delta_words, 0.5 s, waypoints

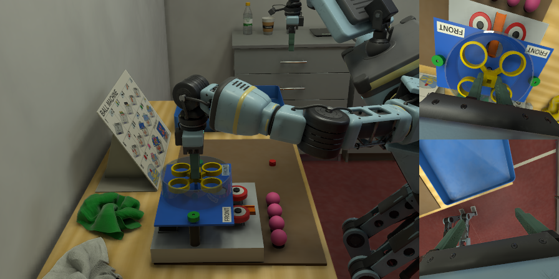R 324 437 1832, 0 100 0, 16 0 99, 110. L -52 548 986, 0 100 0, -2 0 -100, 26. Base. Camera 728, -1 42 91, 100 3 0

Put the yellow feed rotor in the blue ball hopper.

R right 0 L down 12 tipaway 0 close 6 B500500500
